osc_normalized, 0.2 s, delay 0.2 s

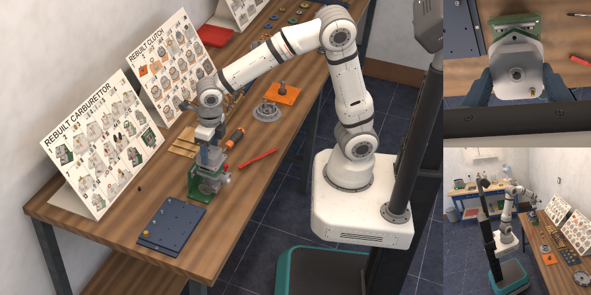R 497 121 1020, 1 0 -100, -28 -96 0, 59. Base. Camera 287 1340 2119, 11 -75 -66, -99 -14 0

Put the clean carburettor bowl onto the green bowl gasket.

[0.001, 0.000, -0.035, 0.000, 0.000, 0.000, 0.04, 0.000, 0.000, 0.000]
